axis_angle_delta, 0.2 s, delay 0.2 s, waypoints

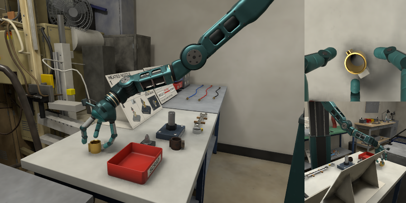R 507 433 49, 22 26 -94, 0 -96 -27, 73, tips 0 -45 152, 39 22 153, -39 22 152. Base. Camera -132 782 369, 68 -70 -24, -72 -70 0

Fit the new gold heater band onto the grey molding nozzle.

position: 0.0 -0.1 -1.9; rotation: 0.23 0.21 -0.95 0.8; gripper: 7.3; thumb: 0.0 0.0 0.0; index: 0.0 0.0 0.0; middle: 0.0 0.0 0.0
base: 0.0 0.0 0.0
